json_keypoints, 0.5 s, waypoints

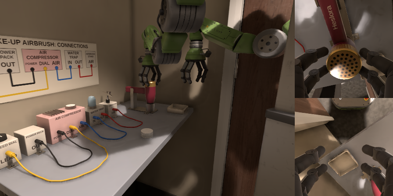R 395 -100 994, 0 0 -100, 0 100 0, 62, tips 18 -39 147, 18 39 147, -18 39 147, -18 -39 147. L 590 35 964, 0 1 -100, 28 -96 -1, 52, tips 18 34 147, 18 -34 146, -18 -34 146, -18 34 146. Base. Camera -240 494 1107, 86 -46 -23, -47 -88 0
{"right": {"points": [395.6, -100.0, 1114.0, 395.4, -140.8, 994.0, 395.4, -59.0, 994.0], "thumb": [18.4, -38.9, 146.7], "index": [18.4, 38.9, 146.8], "middle": [-18.4, 38.9, 146.8], "ring": [-18.4, -38.9, 146.8]}, "left": {"points": [590.8, 33.7, 1083.6, 600.6, 0.3, 963.3, 580.3, 69.0, 963.9], "thumb": [18.4, 33.7, 146.6], "index": [18.4, -34.0, 146.4], "middle": [-18.4, -34.0, 146.4], "ring": [-18.4, 34.0, 146.4]}, "base": [0.0, 0.0, 0.000]}

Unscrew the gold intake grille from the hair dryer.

{"right": {"points": [395.7, -99.8, 1113.9, 395.5, -140.8, 994.0, 395.5, -59.0, 993.9], "index": [18.4, 39.2, 147.0], "middle": [-18.4, 39.2, 147.0], "ring": [-18.4, -39.2, 147.0]}, "left": {"points": [591.6, 33.7, 1083.2, 597.9, 13.4, 963.0, 584.2, 55.9, 963.4], "thumb": [18.5, 0.2, 134.3], "index": [18.4, 12.1, 127.0], "middle": [-18.4, 12.0, 127.0], "ring": [-18.4, -12.3, 127.1]}, "base": [-0.1, -0.1, 0.000]}
